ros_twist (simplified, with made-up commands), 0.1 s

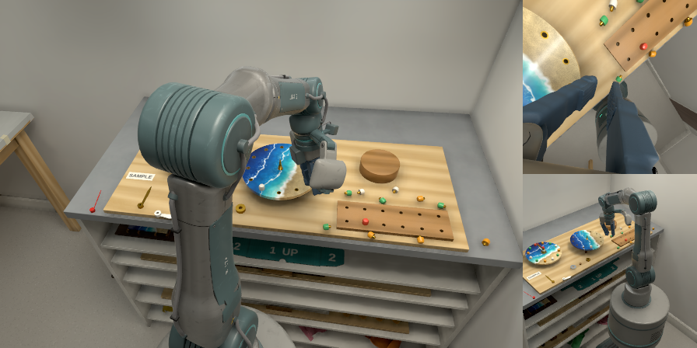R 418 -143 126, -9 -19 -98, -81 -56 18, 22. Base. Camera -201 -171 789, 68 19 -71, 21 -98 -5

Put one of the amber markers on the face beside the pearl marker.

twist: {linear: {x: -0.052, y: -0.222, z: -0.004}, angular: {x: 0.18, y: -0.18, z: -1.98}}
gripper: {position: 0.022}
cmd_vel: {linear: {x: 0.000, y: 0.000}, angular: {z: 0.00}}
